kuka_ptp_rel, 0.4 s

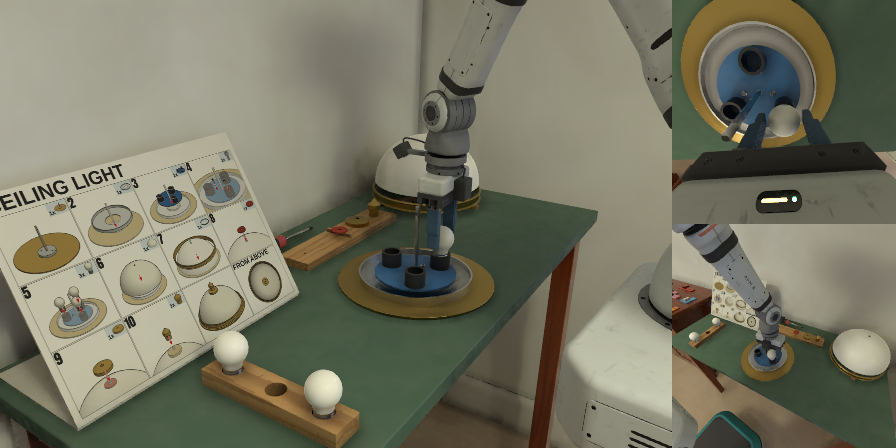R joints 17 35 118 0 27 156, 503 -134 78, 0 0 -100, 12 -99 0, 52. Torso joints 516. Base. Camera -10 744 497, 61 -70 -37, -76 -65 -1

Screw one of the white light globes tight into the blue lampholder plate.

PTP_REL {A1 0.16, A2 0.04, A3 0.01, A4 0.07, A5 -0.09, A6 -10.57}
GRIP(49.4)
